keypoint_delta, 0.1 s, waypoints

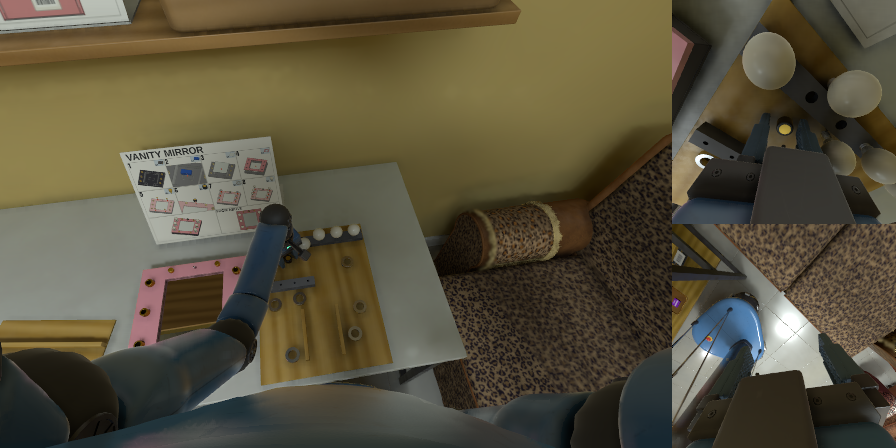R 511 767 -92, 0 100 0, 90 0 -44, 94. L -149 863 430, 0 100 0, 77 0 64, 39. Base. Camera 884, 0 84 54, 100 0 0

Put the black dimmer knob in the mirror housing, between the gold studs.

R500500500500500499501499501 L500500500470499476530499525 B500500500
